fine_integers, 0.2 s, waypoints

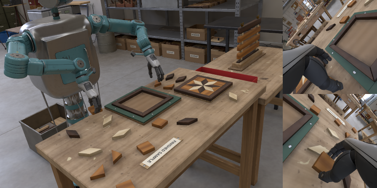R 430 -114 80, -13 2 -99, 97 -21 -13, 51, tips 16 14 124, 21 80 125, 4 80 125. L 470 310 89, 0 0 -100, -98 21 0, 69, tips 15 -4 124, 21 -89 125, 4 -89 125. Base. Camera 1455 -738 687, -66 61 -43, 72 69 -12
42953,-11357,7967,-23653,-19119,1301,5098,1570,1435,12432,2141,8032,12497,421,8034,12510,46974,31008,8903,-19703,24450,58,6910,1511,-449,12435,2074,-8859,12536,445,-8858,12511,0,0,0

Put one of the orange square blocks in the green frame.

43778,-4831,7975,-22659,-19849,1582,3656,1630,2400,12335,2126,7407,12442,434,7539,12437,46959,30997,8900,-19705,24452,42,6877,1555,-493,12430,2071,-8882,12535,449,-8881,12513,-2,0,0
